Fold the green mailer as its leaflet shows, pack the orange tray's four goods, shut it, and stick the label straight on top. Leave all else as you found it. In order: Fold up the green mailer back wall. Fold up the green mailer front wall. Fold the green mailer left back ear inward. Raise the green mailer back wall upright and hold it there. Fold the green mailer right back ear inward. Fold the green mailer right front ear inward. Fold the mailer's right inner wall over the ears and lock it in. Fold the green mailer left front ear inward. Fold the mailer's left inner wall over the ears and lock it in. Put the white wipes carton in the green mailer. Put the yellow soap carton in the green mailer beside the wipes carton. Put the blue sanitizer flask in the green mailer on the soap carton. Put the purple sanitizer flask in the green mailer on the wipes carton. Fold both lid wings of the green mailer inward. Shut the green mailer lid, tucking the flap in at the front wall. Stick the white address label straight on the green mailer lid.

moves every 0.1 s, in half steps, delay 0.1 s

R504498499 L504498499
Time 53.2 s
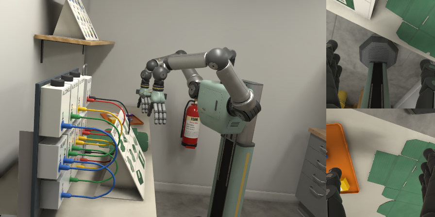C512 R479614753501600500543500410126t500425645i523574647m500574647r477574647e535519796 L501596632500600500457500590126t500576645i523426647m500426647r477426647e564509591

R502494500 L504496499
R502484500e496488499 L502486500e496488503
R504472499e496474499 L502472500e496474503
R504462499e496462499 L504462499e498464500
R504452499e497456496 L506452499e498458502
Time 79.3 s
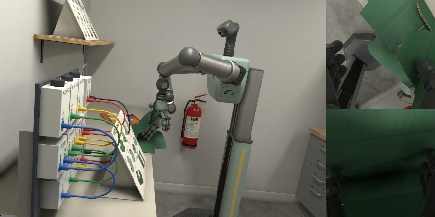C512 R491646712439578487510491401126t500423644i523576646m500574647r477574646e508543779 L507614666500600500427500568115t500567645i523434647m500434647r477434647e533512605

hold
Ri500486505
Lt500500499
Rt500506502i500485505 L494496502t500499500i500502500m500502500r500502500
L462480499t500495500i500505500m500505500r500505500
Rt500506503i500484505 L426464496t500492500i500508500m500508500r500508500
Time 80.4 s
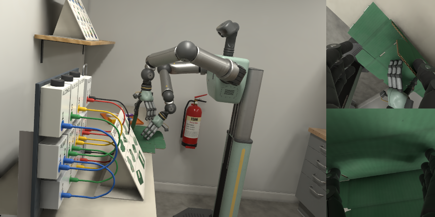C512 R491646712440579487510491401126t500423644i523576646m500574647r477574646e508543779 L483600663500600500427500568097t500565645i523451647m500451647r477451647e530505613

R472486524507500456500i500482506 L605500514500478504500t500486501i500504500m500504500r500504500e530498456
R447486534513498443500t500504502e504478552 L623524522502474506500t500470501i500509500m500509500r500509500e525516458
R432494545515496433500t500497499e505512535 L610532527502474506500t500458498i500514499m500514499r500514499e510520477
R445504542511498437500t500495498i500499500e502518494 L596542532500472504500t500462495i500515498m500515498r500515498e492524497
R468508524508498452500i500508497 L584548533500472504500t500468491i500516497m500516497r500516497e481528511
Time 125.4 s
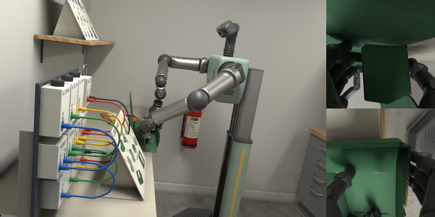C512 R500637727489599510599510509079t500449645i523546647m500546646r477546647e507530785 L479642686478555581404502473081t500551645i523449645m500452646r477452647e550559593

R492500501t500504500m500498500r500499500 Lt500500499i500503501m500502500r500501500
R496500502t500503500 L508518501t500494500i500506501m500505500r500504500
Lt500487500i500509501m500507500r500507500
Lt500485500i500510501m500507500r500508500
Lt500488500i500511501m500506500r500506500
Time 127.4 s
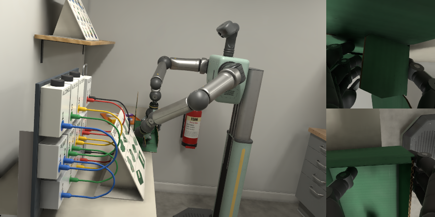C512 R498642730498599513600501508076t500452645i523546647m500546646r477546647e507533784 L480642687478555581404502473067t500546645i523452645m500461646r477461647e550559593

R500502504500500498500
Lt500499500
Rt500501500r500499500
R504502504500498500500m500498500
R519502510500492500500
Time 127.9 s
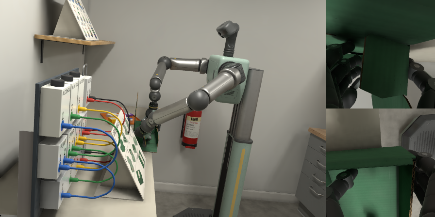C512 R498642730499599513600500508075t500453645i523546647m500546646r477546647e507533784 L480642687478555581404502473067t500546645i523452645m500461646r477461647e550559593

R533500517500480498500r500498500
R530500520506460498500t500502500i500498500m500498500e498484494
R520500524512442499500
R510500521514440501500
R503502512508466503500i500499500m500499500r500499500
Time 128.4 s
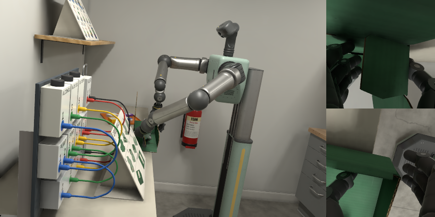C512 R504642735493598519588498547073t500453645i523544647m500543646r477544647e507530782 L480642687478555581404502473067t500546645i523452645m500461646r477461647e550559593

Rt500503500
R500500502500500500500i500499500m500499500r500499500
R500500502r500499500
Ri500499500m500499500
R502500502500500500500i500499500m500499500r500499500 L500500502500500500500
Rt500503500r500499500
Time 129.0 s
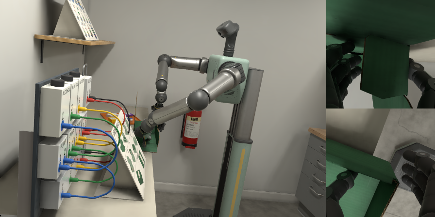C512 R504643736491598519586498551071t500454645i523543647m500542646r477543647e506529782 L480642686479555581404503473067t500546645i523454646m500461646r477461647e550559593

Ri500499500m500499500 Lt500501500i500500501m500494500r500494500
R502498502i500499500m500498500r500499500 Lt500499500i500503500m500499500r500499500
Rt500502500i500498500r500498500 Lt500501500i500498500m500495500r500495500
Rt500502500 L504500500m500496500r500496500
Lm500497500r500497500
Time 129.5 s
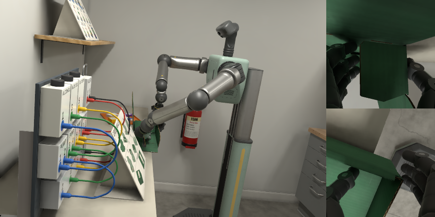C512 R504642736491598519586498551068t500455645i523542647m500541646r477542647e506529782 L480642687478555581404502473071t500546645i523455646m500457646r477457647e550559593

Rt500503500i500499500m500499500r500499500 L504504498498500504500t500501500m500498500r500498500
Ri500499500m500498500r500499500 L506512498498500506500t500502500m500498500
R502500498498508500500 L506518496496498506500
R501500492496524498500i500499500r500498500 Li500500501m500499500r500499500
R498502496498512498500i500499500
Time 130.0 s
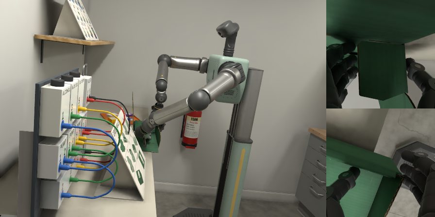C512 R504642735493598518590498544065t500457645i523540647m500539646r477540647e507530782 L480642687476554580404500472076t500548645i523453646m500454646r477454647e551559593

R499502510506472502500t500502500i500498500m500499500
R499502518511442507500t500502500
R496502520511432511500t500502500m500499500r500499500
R495502518509432515500t500503500i500499500m500499500 Li500501502
R493502517507434517500m500499500
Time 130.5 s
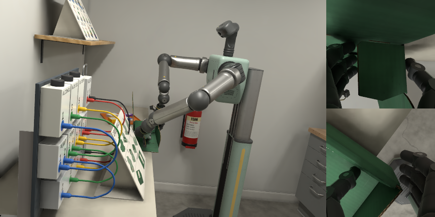C512 R502643738477595519560499580063t500458645i523539647m500538646r477539647e506527780 L480642687477554581404501472077t500548645i523453646m500454646r477454647e551559593

R491504515507434519500i500499500m500499500r500499500e500500520
R489504513506436523500m500499500e504528546 Li500501501
R485504511506436527500i500499500m500499500r500499500e512552575
R481506509504436528500m500499500e521542588
R483504509504452522500t500502500i500499500m500499500r500499500e515516567
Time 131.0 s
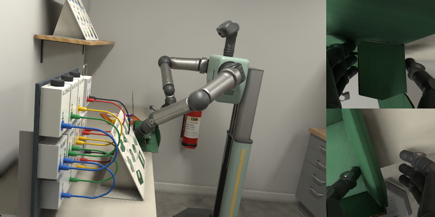C512 R498644740450587500503501600061t500459645i523538647m500537646r477538647e509534794 L480642687477555581404501472077t500548645i523453647m500454646r477454647e551559593

R492500505501478512500t500502500m500499500r500499500e511502533
Ri500499500m500499500e503498512 Li500501501
R500498500500500500500t500503500m500499500r500499500
Ri500499500m500499500
Rm500499500
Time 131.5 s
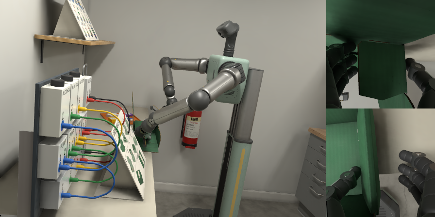C512 R497644741446584496493500600059t500459645i523537647m500536646r477537647e510534799 L480642687477555581404501472077t500548645i523453647m500454646r477454647e551559593

Rt500511499i500495499m500495500r500495499
R500500500t500512498i500495499m500495499r500494499e505512508
R498500498502500502500t500513498i500494499m500494499r500493499e503520508
Rt500512498i500493499m500493499r500493499e506518504
R500500500502500500500t500512498i500493499m500493499r500493499
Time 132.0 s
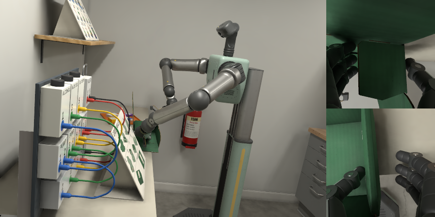C512 R497644740445583496493499600046t500468644i523531646m500531646r477531646e510536800 L480642687477555581404501472077t500548645i523453647m500454646r477454647e551559593

R500500502504500500500t500512498i500493500m500493500r500493500
Rt500513497i500493499m500493499r500494499
R500498500502500502500t500514496i500493499m500493499r500494499
R500498502502502502500t500514496i500494499m500494499r500494499
R500500502502502502500t500514496i500494500m500494500r500494500
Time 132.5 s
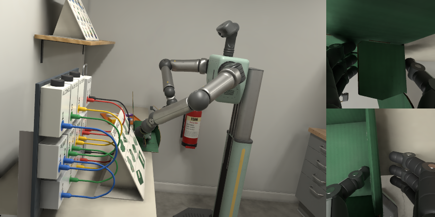C512 R496644740444583498492497600027t500476643i523521645m500520645r477521645e510538798 L480642687477554581404501472077t500548645i523453647m500454646r477454647e551559593

R500500502504500502500t500515496i500495500m500495500r500494500
Rt500515495i500495499m500495499r500495499
R500498506502500502500t500516495i500494499m500494499r500494499 Li500502500
R500498506502500502500t500516494i500494499m500494499r500495499
Rt500517494i500495499m500495499r500495499
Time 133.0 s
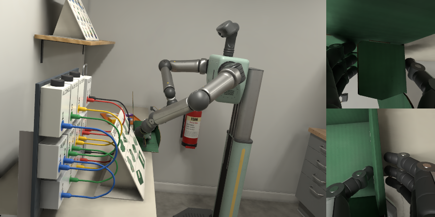C512 R496644739443582500492495600011t500482643i523512644m500511644r477512644e509539794 L480642687477554581404501472077t500548645i523453646m500454646r477454647e551559593

R502498506504500500500t500518493i500495499m500495499r500495499
R502498506t500518493i500495499m500495499r500495499 Li500502501
Rt500519492i500495499m500494499r500495499
Rt500519491i500493498m500493498r500494498
Rt500521490i500493498m500492497r500494498
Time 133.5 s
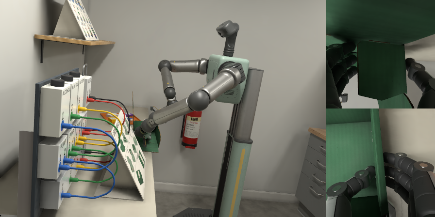C512 R496644739443582501492494599007t500485643i523510644m500510644r477509644e509540793 L480642687477554581404501472077t500548645i523453646m500454646r477454647e551559593

Ri500492498m500492497r500493498
Rt500522489i500492497m500491497 L511516483t500504500i500498501m500496500r500496500
Rt500523489i500491497r500492498 L519508457t500506500i500495502m500494500r500494500
Rt500524488m500491497r500492497 L525502438i500494501
Rt500525487 L526496430i500494501
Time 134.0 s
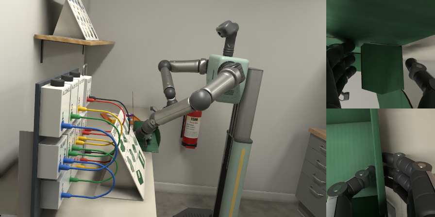C512 R496644739443582501492494599005t500486643i523508644m500508644r477508644e509540793 L482642681476555580404500471084t500552645i523451647m500450647r477450647e553559591

Rt500526486i500490496m500489496r500490496 L520492449i500496500
Rt500525487r500490496 L510494479500502504500i500497499r500499500
Rt500520490i500492496m500491496r500492497 Li500500499
Ri500492497 Li500501499
hold
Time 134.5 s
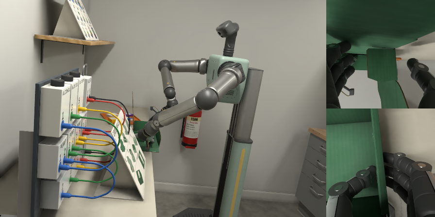C512 R496644739443582501492493599005t500487643i523509644m500509645r477509645e509539793 L485641673476555580404499472088t500554645i523447647m500448646r477448647e559555586

R502498500
R502498500500500502500t500521489i500491496m500490496 L502496500
Rt500524486i500489495m500488495r500490495 L504496498
Rt500520490i500491497m500491496r500492497
hold
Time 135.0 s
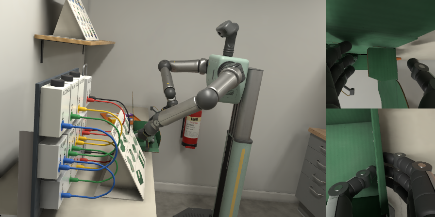C512 R496644739442582501492493599005t500487643i523509644m500509645r477509644e509540793 L485641672476555580404498472088t500554645i523447647m500448646r477448647e559555585

Rt500523488i500490496m500489496r500491497
Rt500520490i500491496m500491496r500492497
L506494498t500499500i500501500m500502500r500501500
L526478478t500495500i500505500m500505500r500504500
L543458459500500498500m500505500
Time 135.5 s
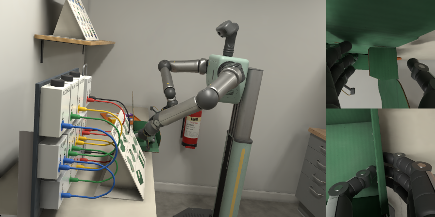C512 R496644739442582501492493599005t500487644i523509645m500509645r477509645e509540793 L486640672476555580404498472087t500553645i523448647m500449646r477448647e559555585

L538448471503494484500i500505500m500505500r500505500
L518446495507486468500i500505500m500505500r500505500
L503446514511480457500t500498500i500505500m500505500r500505500
L492448525514476449500t500498500i500505500m500505500r500505500
L489452535512476447500t500497500i500505500m500505500r500505500e473490510
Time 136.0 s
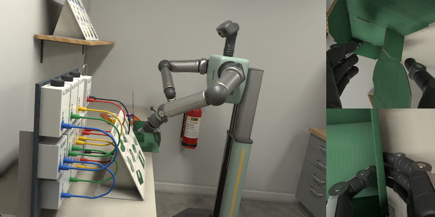C512 R496644739442582501492493599005t500487644i523509645m500509645r477509645e509540793 L491625669481555581413530460074t500549645i523456647m500457646r477456647e566548579

L491452541512476447500t500496500i500505500m500505500r500505500
L490454553512476451500t500496500i500505500m500505500r500505500
L489456565512478453500t500496500i500505500m500505500r500505500
L486462575511480457500t500496500i500505500m500505500r500505500
L483468583511480457500t500495500i500505500m500505500r500505500
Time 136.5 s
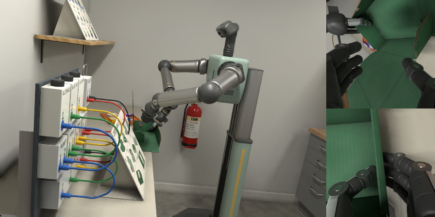C512 R496644739442582501492493599005t500487644i523509645m500509645r477509645e509540793 L488613684489553584447569450062t500544645i523463647m500464646r477463647e558548584

L485482583509480461500t500495500i500505500m500505500r500505500
L485492583509482467500t500495500i500505500m500505500r500505500
L485500585506484472500t500495500i500505500m500505500r500505500e450524548
L483506585504486476500t500495500i500505500m500505500r500505500
L483512587504488480500t500495500i500505500m500505500r500505500
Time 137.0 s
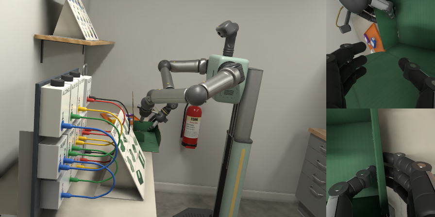C512 R496644739442582501492493599005t500487644i523509645m500509645r477509645e509540793 L483611707491550586479584450048t500537645i523470647m500471647r477470647e545555595

L485516589506488480500t500495500i500505500m500505500r500505500
L485516583506488480500t500495500i500505500m500505500r500506500
L488516577504488480500t500494500i500505500m500505500r500505500
L491514567503488482500t500494500i500505500m500505500r500506500
L491510558503490486500t500494500i500505500m500505500r500506500
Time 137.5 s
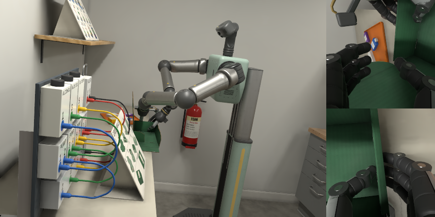C512 R496644739442582501492493599005t500487644i523509645m500509645r477509645e509540793 L479616729491547588501588452034t500530645i523478647m500479647r477478647e536564611

L494510550t500494500i500505500m500505500r500506500e477510542
L496510548t500494500i500505500m500505500r500506500
L495508544t500494500i500505500m500505500r500506500
L497508540500500500500t500494500i500505500m500505500r500506500
L499508536t500494500i500505500m500505500r500506500
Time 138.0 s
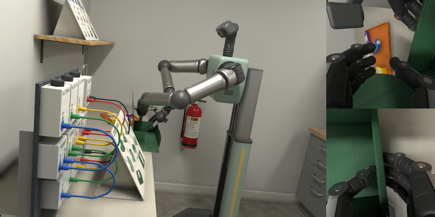C512 R496644740442582501492493599005t500487644i523509645m500509645r477509645e509540793 L476619742491547588505588453018t500522645i523485647m500486647r477487647e531567622

L499508532t500494500i500505500m500505500r500506500
L500506526t500494500i500506500m500505500r500506500
L500506520t500494500i500506500m500505500r500506500
L501504512t500494500i500506500m500505500
Lt500494500i500505500m500504500
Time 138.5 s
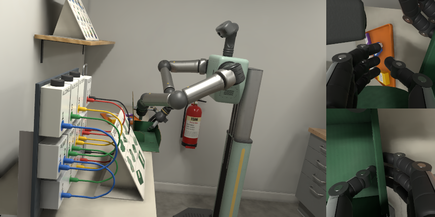C512 R496644740442582501492493599005t500487644i523509645m500509645r477509645e509540793 L476621749491547588505588453004t500514645i523492647m500492647r477495647e529568627

L502498498t500494500
Lt500494500
Lt500495498i500503499m500503499r500502499
Lt500487493i500507496m500508496r500506496
Lt500494497i500503499m500505498r500502499
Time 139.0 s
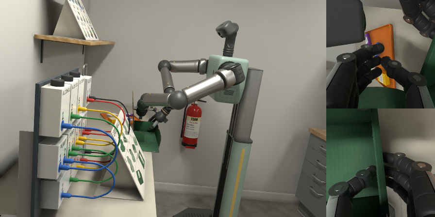C512 R496644740442582501492493599005t500487644i523509645m500509645r477509645e509540793 L476621749491547588505588453000t500508645i523498646m500494647r477498646e529568628

Lt500498499i500499500m500504499r500499500
L502504500
L500520504500498500500m500504499
L500530506500496500500
L502530504
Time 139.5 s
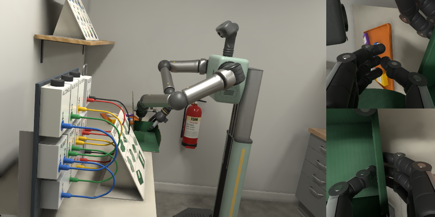C512 R496644740442582501492493599005t500487644i523509645m500509645r477509645e509540793 L475625749490547588505588453000t500507645i523498646m500494648r477498646e530570629

L502530500
Rt500522488i500488495m500489495r500490496 L502536498t500500499m500504498
Rt500525486i500486494m500487494r500489495 L502542498t500503500
Rt500527484i500484493m500485494r500487494 L502546496m500505497
Ri500484492m500485493 L502546494m500506498
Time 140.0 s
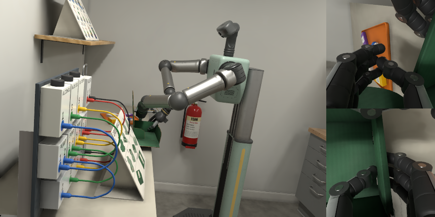C512 R496644740442581502493493600004t500488643i523510645m500509645r477508644e509540793 L475626750489549587505587451000t500501643i523498646m500489649r477498646e529570631

Ri500483492 L502546494t500507501
Lm500507498
Lt500509502
Lt500510502
hold
Lm500507498
hold
Rt500523487i500486493m500488494r500490495 Lt500511502
Rt500517491i500489495m500491496r500493497
Rt500512495i500492497m500494498r500496499
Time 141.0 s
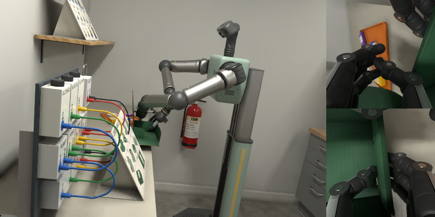C512 R496644740442581502493493600004t500488643i523511645m500509645r477508644e509540793 L475626750489550586505586450000t500498641i523498646m500487649r477498646e529570631

Rt500508497i500494498m500496499r500498500
Rt500505498i500495498m500497499r500499500
Rt500504498i500496498m500496498r500499499 Lt500512503
Rt500503499i500494498m500497499r500500499
Rt500502499i500495498
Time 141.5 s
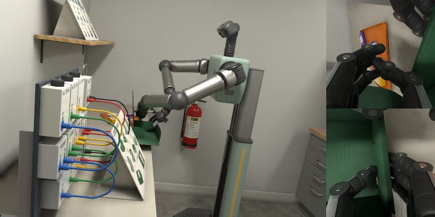C512 R496644740442582502493493600006t500487644i523512646m500511646r477509645e509540793 L475626750489550586505587450000t500497640i523498646m500487649r477498646e529570631

Rm500497499r500501500 Lt500513503
Rt500501499
Rm500498499 L502546494m500507497
Rt500501500 L502548494m500507498
Ri500495498 L503552492m500506498
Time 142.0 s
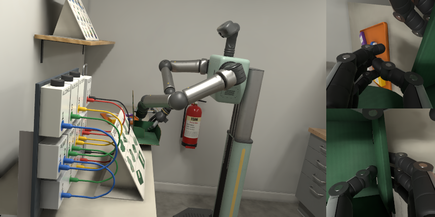C512 R496644740442582501493493600007t500486644i523512646m500511646r477511645e509540793 L475626750489550586505587450000t500496638i523498646m500487649r477498646e529570631

hold
Ri500495498
hold
R500500498500500500500
Lt500515504
Ri500496498
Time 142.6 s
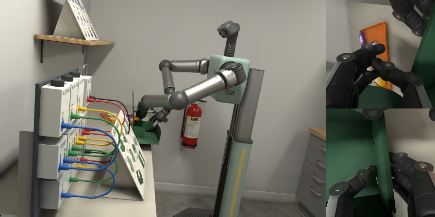C512 R496644740442582502493493600007t500486644i523513646m500511646r477511645e509540793 L475626750489550586505586450000t500495637i523498646m500487649r477498646e529570631

hold
Lm500506498
hold
Rt500503498i500493497m500496498r500499500 L503534492t500520507i500497501m500503499r500497501
Rt500505498i500491497m500494498r500498500 L503502488508502499500t500537510i500478504m500484502r500478504
Ri500492497 L505474484510504499500t500553508i500460503m500466501r500460503e506492474
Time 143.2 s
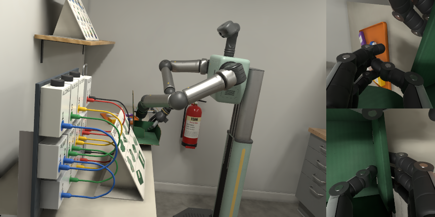C512 R496644740442582501493493600007t500487644i523511645m500511645r477510645e509540793 L475626750489551585506586449000t500498638i523496646m500486649r477496646e529569630

Rt500504499i500496499m500496499r500499500 L506460476t500553505i500457501m500461500r500457501
Rt500505499r500499500 L512458451t500547498m500473497
Rt500506498i500496499m500496499r500498500 L519466415t500537494i500480497m500483496r500480497
R500498498500498500500t500506498 L518476393502502504500t500527494
R488500495500496500500t500507497i500496498 L510480394499504512500t500516496m500496498
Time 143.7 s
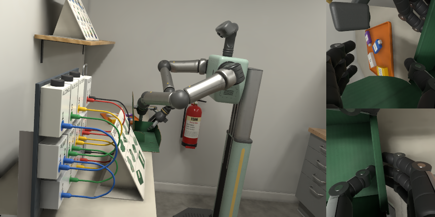C512 R496644740442582501492493600006t500486645i523509645m500509646r477510646e509539793 L477617735490548587505588452097t500560644i523448648m500445648r477448648e535565613

R479500492500494500500t500504498i500497498m500497498r500500499 L505474410497508518500t500498501
R477500492500492500500 L506480418494508520500t500491503e526464444
R475500492500492500500i500497499e505496516 L508484420494508520500t500491503
R477498492500492500500t500505499m500496499r500498500e506500521 L510490421494506520500m500501500
R482498495500494500500e504502520 L512492421496506520500
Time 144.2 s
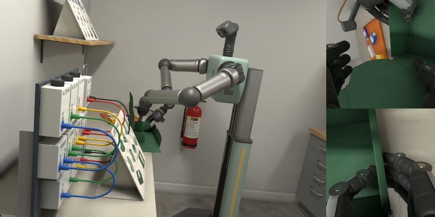C512 R489644737443582498487493599006t500486644i523509645m500510645r477511645e510538797 L479612711487549586487585449100t500560644i523444647m500443647r477444647e544556597

R492498497e501500510 L514496419496508520500t500498501
L516498419492510523500
L518502419489514533500t500499500
L524508420485520543500
L527516418482522547500
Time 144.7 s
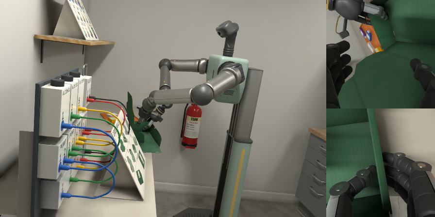C512 R487644737443582497484493599006t500486645i523509645m500510646r477511646e510538798 L483612688482552584460574446097t500558645i523444647m500443647r477444647e558549584

Rt500505498i500496499m500495498r500497499 L524524426482524551500
L523534436480526555500
L520544447479528561500
L519560457477532566500
L512568471477530562500e510512499
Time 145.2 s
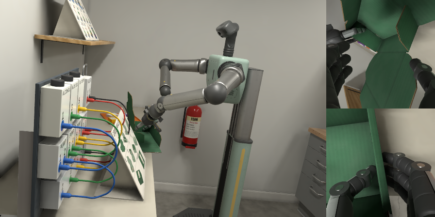C512 R487644737443582497484493599006t500486645i523509645m500510646r477511646e510538798 L488621669473555579419531451097t500558645i523444647m500443647r477444647e569547578

L499564490482522547500e489518509
L477556510490514529500
L449550532495504514500
L445536538498500504500
L470516524
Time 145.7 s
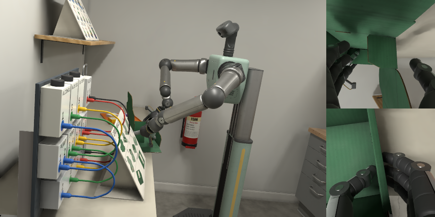C512 R487644737443582497485493599006t500486645i523509645m500510646r477511646e510538798 L483636669468555577408499462097t500558645i523444647m500443647r477444647e563553582

hold
hold
L504498500
Rt500506498m500494498r500498500
hold
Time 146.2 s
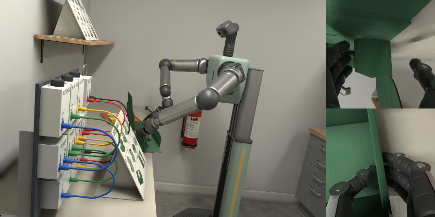C512 R488644737443582497484493599006t500486645i523509645m500509646r477511646e510538798 L480639672467555577408499462097t500558645i523444647m500443647r477444647e560555585

L500500504
hold
hold
hold
Rt500505498m500495498r500499500 L501500534500496500500
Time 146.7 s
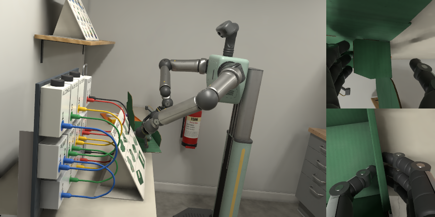C512 R487644737443582497484493599005t500486645i523509645m500509646r477511647e510538798 L479639672467555577408499462097t500558645i523444647m500443647r477444647e559556585

Rt500504498i500498499m500496498 L501504562500492500500
Rt500503499 L499508560500492500500
Ri500499500m500497499 L499514540500492500500
Rt500503499r500500499 L500520524
R502498500500500502500m500498499 L501528512
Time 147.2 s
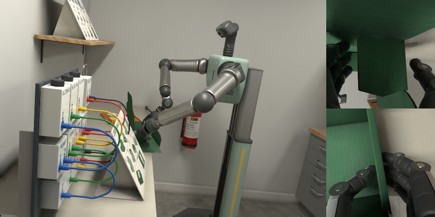C512 R487644737443582497484493599006t500486645i523509646m500509646r477511647e510538798 L478642685463555575410499456097t500558645i523444646m500443647r477444647e556561590

R496492500497500510500i500499499 L502524504
R486486497495500518500t500502499r500499500
R480484496494500522500i500499499 Li500502501
R478488496494500520500
R478492494495500518500 Li500502502
